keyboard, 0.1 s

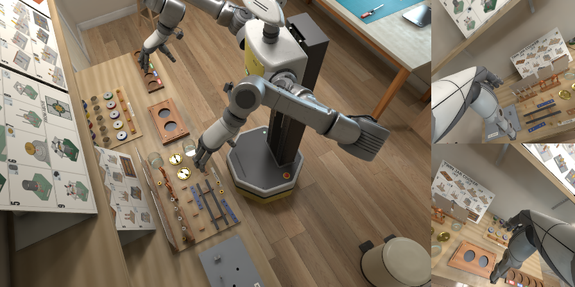R -300 789 872, 0 100 0, -95 0 -31, 104, tips 9 -10 133, 25 112 135, 7 113 135, -11 113 131. L -63 736 413, 0 100 -1, 84 1 55, 104, tips 9 10 133, 25 -112 135, 6 -113 135, -11 -113 131. Base. Camera 2061, -7 85 52, 100 8 0

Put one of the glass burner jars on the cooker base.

L> f10
